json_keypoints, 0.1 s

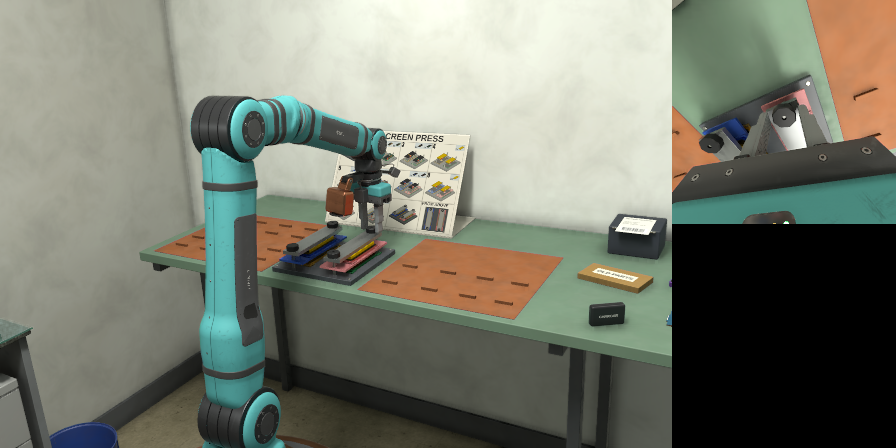R 637 -189 77, 0 0 -100, -51 -86 0, 40. Base. Camera -1101 -532 683, 92 23 -32, 22 -97 -7
{"arm": {"points": [636.8, -189.0, 197.1, 652.3, -162.8, 77.2, 622.0, -214.3, 76.9]}, "base": [0.0, 0.0, 0.000]}

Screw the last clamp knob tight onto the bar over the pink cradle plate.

{"arm": {"points": [637.4, -188.8, 196.5, 651.2, -162.0, 76.6, 623.5, -214.9, 76.4]}, "base": [-0.1, 0.0, 0.000]}
